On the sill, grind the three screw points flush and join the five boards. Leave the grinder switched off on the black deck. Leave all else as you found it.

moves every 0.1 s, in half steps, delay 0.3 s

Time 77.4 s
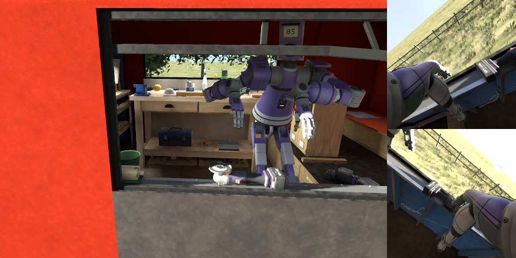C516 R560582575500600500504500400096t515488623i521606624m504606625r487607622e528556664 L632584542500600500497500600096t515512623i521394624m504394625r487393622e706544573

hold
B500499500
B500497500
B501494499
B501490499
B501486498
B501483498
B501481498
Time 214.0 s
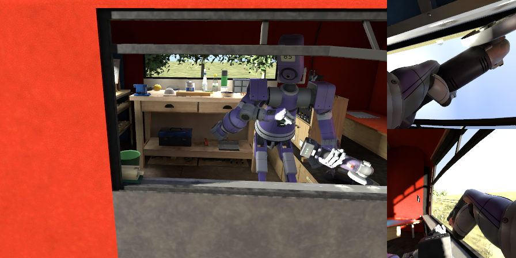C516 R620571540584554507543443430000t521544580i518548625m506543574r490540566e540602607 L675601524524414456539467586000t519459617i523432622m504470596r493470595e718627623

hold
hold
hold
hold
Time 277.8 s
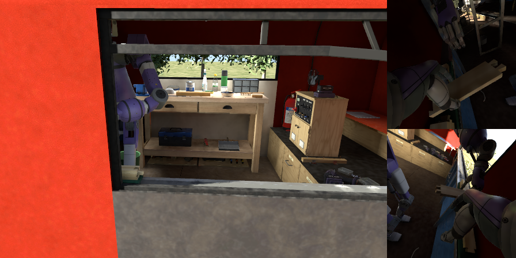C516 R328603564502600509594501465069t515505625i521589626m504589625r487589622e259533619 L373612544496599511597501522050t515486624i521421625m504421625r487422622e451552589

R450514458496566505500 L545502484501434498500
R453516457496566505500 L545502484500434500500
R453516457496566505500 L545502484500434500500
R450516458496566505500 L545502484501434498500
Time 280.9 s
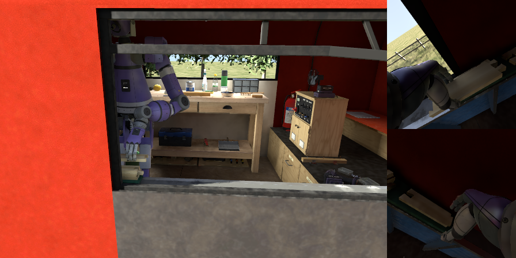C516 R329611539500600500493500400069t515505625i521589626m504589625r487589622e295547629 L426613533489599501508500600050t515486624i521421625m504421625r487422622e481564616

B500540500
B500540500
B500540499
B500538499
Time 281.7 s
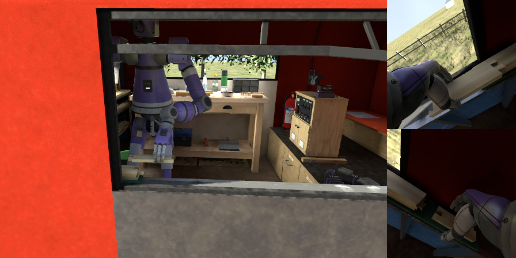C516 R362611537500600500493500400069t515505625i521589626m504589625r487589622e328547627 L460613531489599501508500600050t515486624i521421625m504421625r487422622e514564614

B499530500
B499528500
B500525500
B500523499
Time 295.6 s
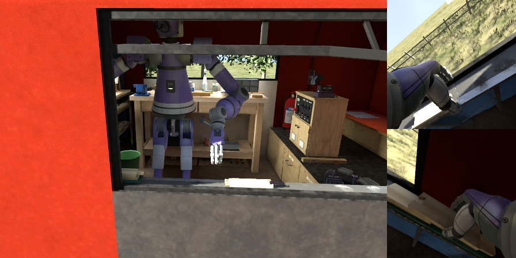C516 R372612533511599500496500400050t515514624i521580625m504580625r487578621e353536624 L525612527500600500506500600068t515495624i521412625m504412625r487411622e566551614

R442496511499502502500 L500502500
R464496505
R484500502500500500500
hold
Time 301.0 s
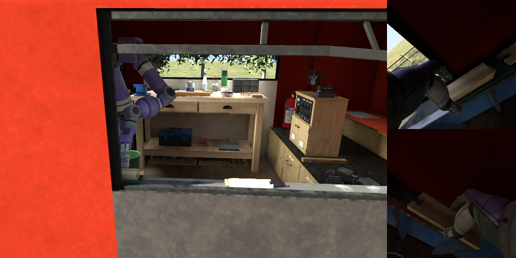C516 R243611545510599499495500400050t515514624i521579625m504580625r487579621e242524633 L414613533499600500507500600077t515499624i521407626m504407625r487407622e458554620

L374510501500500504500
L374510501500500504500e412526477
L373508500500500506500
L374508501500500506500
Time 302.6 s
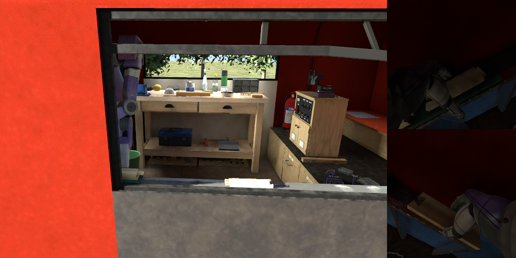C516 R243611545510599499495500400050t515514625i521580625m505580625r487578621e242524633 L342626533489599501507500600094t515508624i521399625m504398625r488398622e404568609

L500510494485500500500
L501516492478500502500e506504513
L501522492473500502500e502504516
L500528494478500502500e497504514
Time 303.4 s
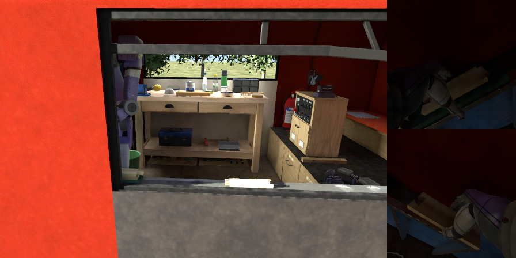C516 R243611545510599500495500400050t515514625i521580625m505580625r487578621e242524633 L342631531488598481507519598094t515508624i521399625m504399625r488398622e404569612

hold
L500500500m501499500
hold
L500500500502500501500t500497500i500503500m500502500r500502500
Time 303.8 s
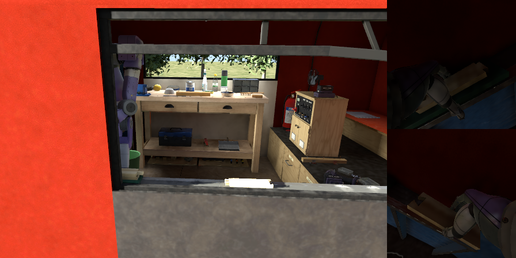C516 R243611545510599499495500400050t515514625i521580625m505580625r487578621e242524633 L342635530489597480507521597094t515508624i521399625m504399626r488398622e402569612

L500494500513500501500t500495500i500505500m500504500r500504500
L503488499524500499500r500504500
L502486501529500497500t500496500i500498500m500504500r500504500
L499488502529502499500t500495500i500497500m500504500r500504500
L497492501520502499500t500495500m499500500r500505500
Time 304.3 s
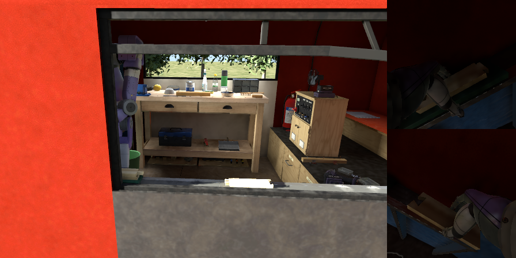C516 R243611545510599499495500400050t515514625i521580625m505580625r487578621e242524633 L342634531488598486507515599087t515504625i521402626m504402626r488401622e402569612

Lt500495500r500505500
Lt500496500m500498500r500505500
Lt500496500r500499500
L499498497t500496500
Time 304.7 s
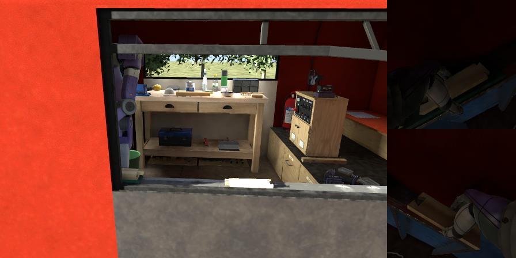C516 R243611545510599499495500400050t515514625i521580625m505580625r487578621e242524633 L342632531490599503508498600081t515498625i521400625m504404626r488406622e402567606

Lt500496500
Lt500496500
L499500497t500496500
L500500496
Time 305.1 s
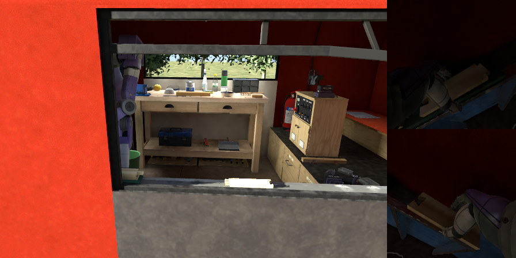C516 R243611545510599499495500400050t515514625i521580625m505580625r487578621e242524633 L342632531490599503507498600077t515493624i521400625m504403626r488406622e402567606

Lt500497500
L501500496500500500500t500497500
Lt500497500
hold
Lt500498500
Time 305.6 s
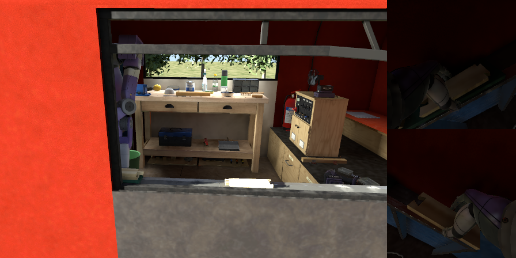C516 R243611545510599499495500400050t515514625i521580625m505580625r487578621e242524633 L342632531490599502507498600071t515489625i521400625m504404626r488405622e402567606

Lt499498500
hold
Lt500498500
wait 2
Lt500499500
Lt500499500
hold
Lt500499500
Lt500496499i500504501m500501499r500501500
Lt501485498i499510502m500505500r500502500
Lt502474494i499517502m500508499r500504500
Lt502474492i499518500m500509499r500505500
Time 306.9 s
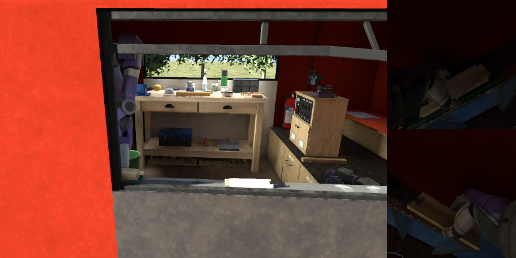C516 R243611545510599499495500400050t515514625i521580625m505580625r487578621e242524633 L342632531489599502507499600066t515483625i521400625m504404626r488405622e402567606

Lt502477492i500517499m500511498r500505500
Lt501477492m500512499
Lt501476492r500504500
R504500500 L501496498t501475492m500510499r500504500
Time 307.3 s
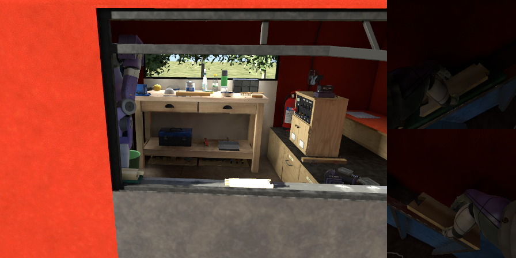C516 R243611545510599499495500400050t515514625i521580625m505580625r487578621e242524633 L342632531490599502507499600051t516474623i520408627m504408625r488408622e402567606

R523502496 L503468499
R551504492 L509440499
R584506489t501533492m500494498r501495500 L544438498e552504504
R610508484 L586454500e582504509
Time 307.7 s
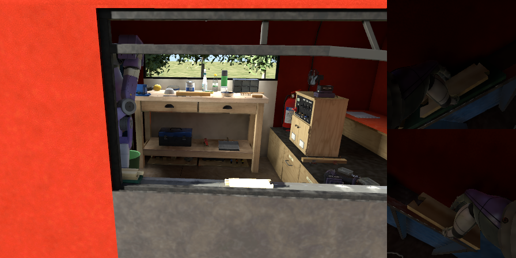C516 R243611545510599499495500400050t515514625i521580625m505580625r487578621e242524633 L342632531490599502507499600050t516475624i520409626m504410625r488410621e402567606

R623510483 L618470502500500500500e602500520
R626508482 L628480502
R623508483 L633486502
R621510482 L631488501500500500500
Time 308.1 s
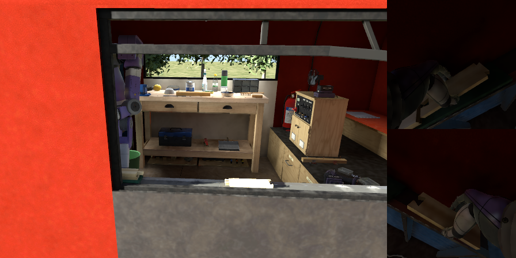C516 R259612543510599500495500400050t515514625i521579625m505580624r488579622e244530633 L351621531490599502507499600050t516475624i520409626m504410625r488410621e412568607

R621510482498498499500 L634486500
R621508482 L631486501e604458520
R623508483 L631486501
R628510483 L634486500500500500500
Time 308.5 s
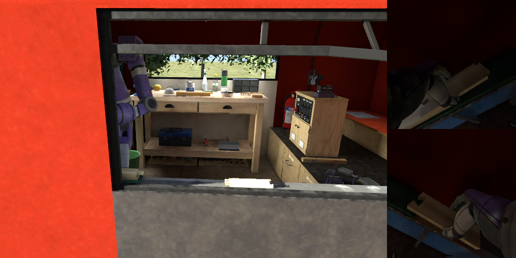C516 R286614539510599500494500400050t515514625i521579625m505580624r488579622e254544630 L379617531489599501507499600050t516475624i520409626m504410625r488410621e435565613

R621510482 L631486501
R621510484 L629486500498500499500t500474491r500504500
R618516485e583532465 L618488500
R605524486 L601490502
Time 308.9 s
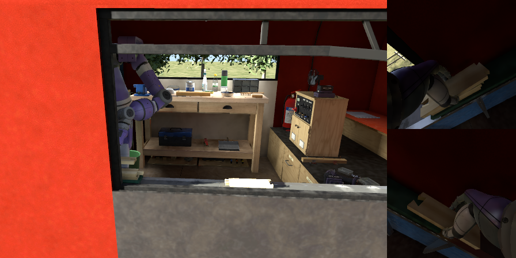C516 R312616535511599499495499400050t515514625i521579625m505580624r488579622e270557625 L407614532489599501507499600050t516475624i520409626m504410625r488410621e456555618

R567544490 L571490501
R525556497 L542496502
R504542501 L520496499
hold
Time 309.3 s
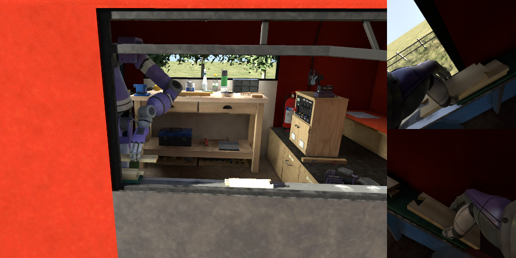C516 R337620532510599499495500400050t515514625i521579625m505580624r488579622e288565618 L433611532490599500507500600050t516475624i520409626m504410625r487410621e470542621

hold
hold
Rt503533492
R500502500
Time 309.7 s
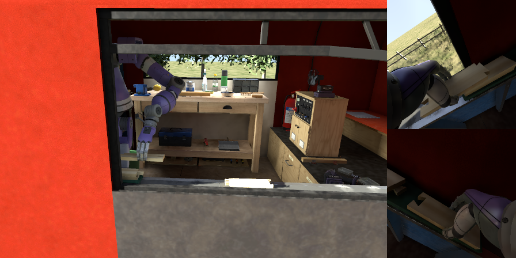C516 R341628532511599499495499400050t515514625i521579625m505580624r488579622e293566617 L438611532490599501507500600050t516475624i520409626m504410625r487410621e473539621

R500504500 L500500500
R500506500498498499500
R497512501
R497518501497496501500
R500516500
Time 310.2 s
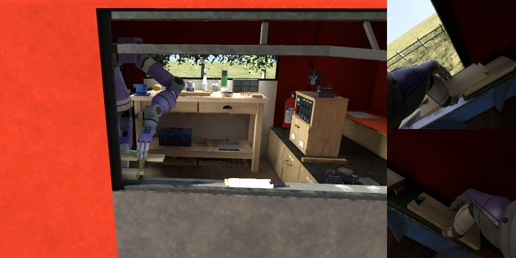C516 R340629532511599499495499400050t516514625i521580625m505580624r488579622e293566617 L438611532490599501507500600050t516475624i520409626m504410625r487410621e473539621

R500512500
R500508500498500499500
R497506501
hold
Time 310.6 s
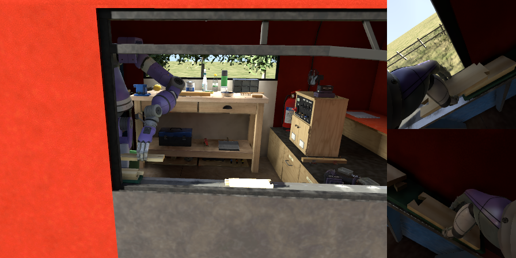C516 R340632532510599497498498400050t516514625i521580625m505580624r488578622e293566618 L438611532490599501507500600050t516475624i520409626m504410625r487410621e473539621

hold
R500500500
hold
hold
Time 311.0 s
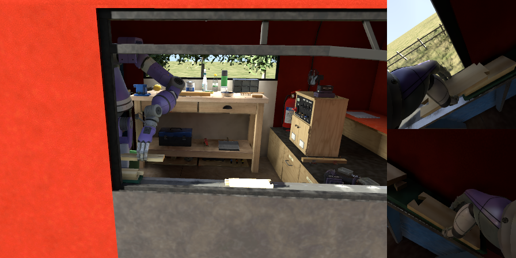C516 R340633531511599497498497400050t516514625i521580625m505580624r488578622e294566618 L438611532490599501507500600050t516475624i520409626m504410625r487410621e473539621

hold
R500500500
hold
Lt499474491r501504500
hold
Rt501531492i499479496
Rt500515498i499490499m500497500r500497500
Rt500499500i501500500m500501500r500501500
Ri500501500
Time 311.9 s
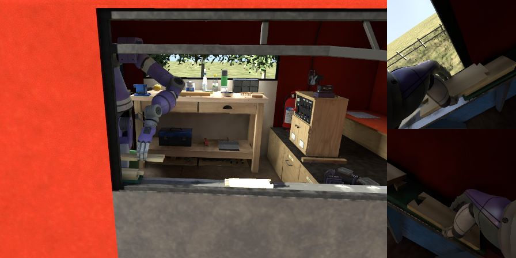C516 R340632531511599497498497400050t516514625i521580625m505580624r488578622e294566618 L438611532490599501507500600050t515475623i520410626m504410625r488410621e473539621

Rt500499500i500502500m500502500r500502500
Rt500499500i500502500m500502500r500502500
Rt500497500i500503500m500503500r500504500
Rt500491500i500508500m500508501r500508500 Lt502474491r500504500
Rt500493500i500506500
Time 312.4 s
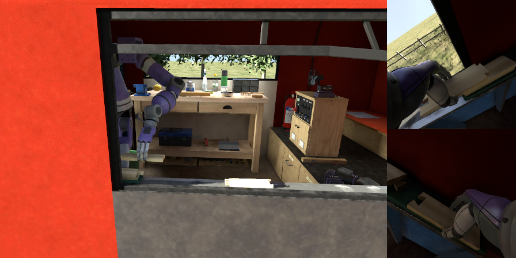C516 R340632531511599497498497400055t516512625i521582626m505581624r488580622e294566618 L438611532490599501507500600050t514475623i520410626m504409625r488410621e473539621

Rt499496500i500503500m500503501
hold
R500482500
R497454501t500501500
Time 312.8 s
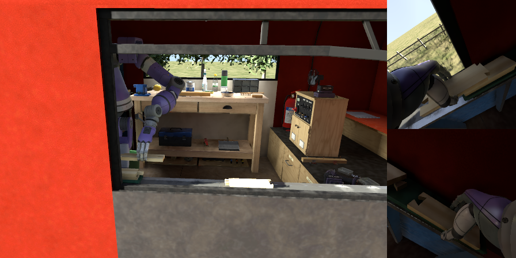C516 R340632531511599497498497400068t516505625i521589626m505588625r488587622e294566618 L438611532490599501507500600050t514475623i520409626m504409625r488410621e473539621

R472442506501500503500 L500502500
R436446513502502505500
R405454518502502505500 L497502501499500502500
R388466522504502506500 L497504501
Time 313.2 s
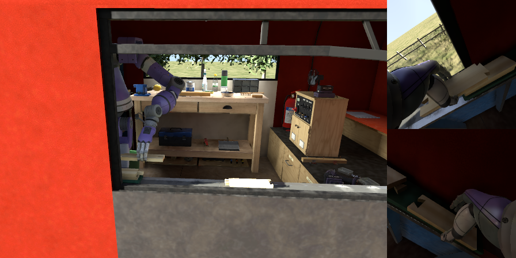C516 R340628531511599496498497400069t515505625i521589626m505588626r488588622e292566618 L438611532490599501507500600050t515475623i520409626m504410625r488410621e473539621

R383474524503502508500e414458526 L499506502
R378474524503504508500 L502506501
R386476521503502508500 L500504500
R405480518504502506500
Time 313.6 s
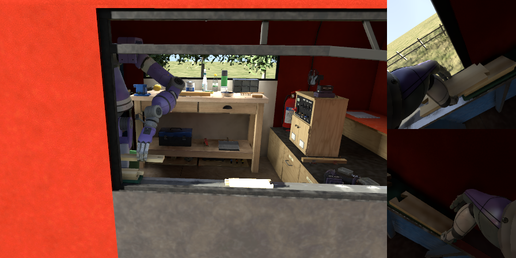C516 R322618535507600498497498400068t515505625i521589626m505588626r488588622e277561623 L438612532489599500507501600050t515475623i520409626m504409625r488410621e472539622

R426484513502502505500 L500502500
R453490509 L502502501498500499500
R476496506
R490498503 L500500500
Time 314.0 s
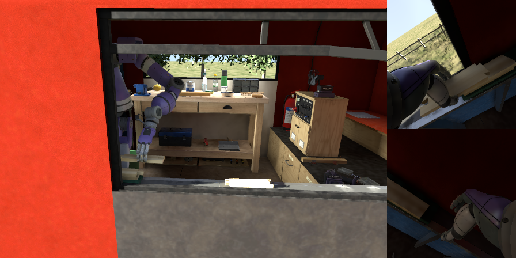C516 R298613540501600500495500400068t515505625i521589626m505588626r488588622e261551629 L438613532489599500507500600050t515475623i520409626m504410625r488410621e472540622

hold
hold
hold
Lt503474491r500504500 B500501500
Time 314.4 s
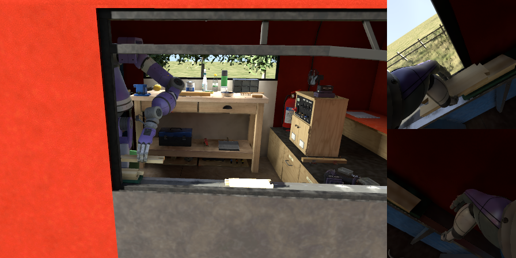C516 R291611541500600500494500400068t515505625i521589626m505588626r488588622e257548631 L438613532489599500507501600050t515475623i520409626m504410625r488410621e472540622

B500503500
B500506500
B500509500
B500511500
B500513500
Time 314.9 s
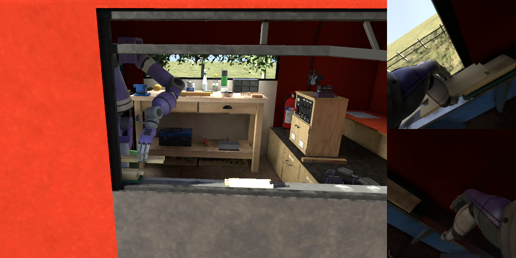C516 R291611541500600500494500400068t515505625i521589626m505588626r488588622e258548631 L439613532489599500507501600050t516475623i520409626m504410625r488410621e472540622

B499515500
B499517500
B500519500
B500521500
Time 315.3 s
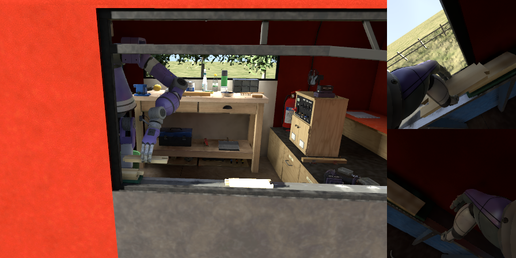C516 R297611541500600500494500400068t515505625i521589626m505588626r488588622e262548631 L444613532489599500507501600050t516475623i520409626m504410625r488410621e477540622

B500524500
B499526501
B499527501
B499528500
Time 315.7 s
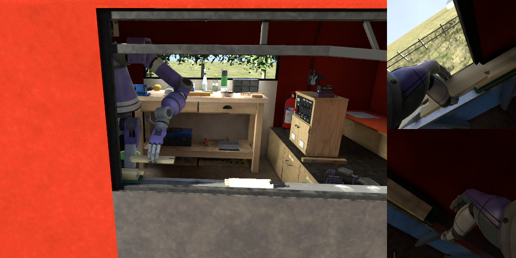C516 R305611540500600500494500400068t515505625i521589626m505588626r488588622e270548630 L452613531489599500507501600050t516475623i520409626m504410625r488410621e485540621

B500530500
B500532500
Lt500474491i500516500 B499534500
B499535500
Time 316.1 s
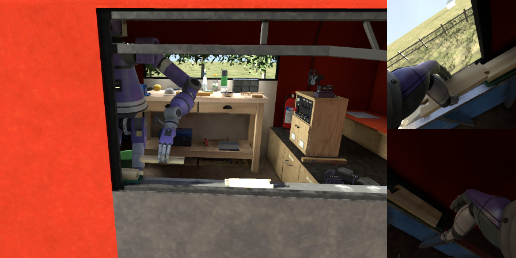C516 R317611540500600500494500400068t515505625i521589626m505588626r488588622e282548630 L464613531489599500507501600050t516475623i520409626m504410625r488410621e496540621

B499535501
B499537501
B499538500
B500539500
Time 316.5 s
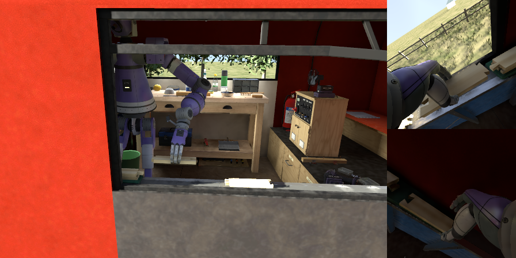C516 R332611539500600500494500400068t515505625i521589626m505588626r488588622e296548629 L479613530489599500507501600050t515475623i520409626m504410625r488410621e511540620

B500540500
B499540500
B499541500
B499541501
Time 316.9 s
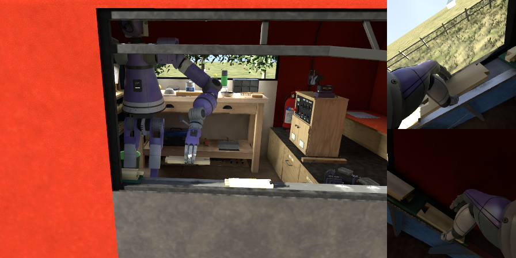C516 R349611538500600500495500400068t515505625i521589626m505588626r488588622e313548628 L496613529489599499507501600050t515475623i520409626m504410625r488410621e527540619

B499540501
B499541500
B499540500
B499541500
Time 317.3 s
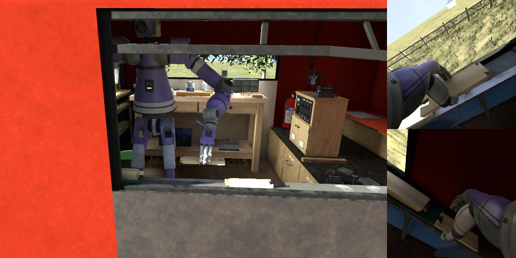C516 R366611537500600500495500400068t515505625i521589626m505588626r488588622e330548627 L514613529489599500507501600050t515475623i520409626m504410625r488410621e544540619

B499540500
B500540500
B500538501
B499538501
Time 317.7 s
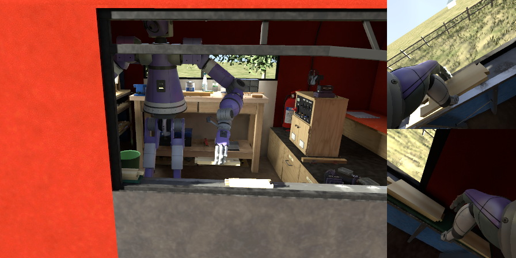C516 R384611536500600500495500400068t515505625i521589626m505588626r488588622e347548626 L531613528489599500507501600050t515475623i520409626m504410625r488410621e562540618

B499537500
B499536500
B499534500
B499533500
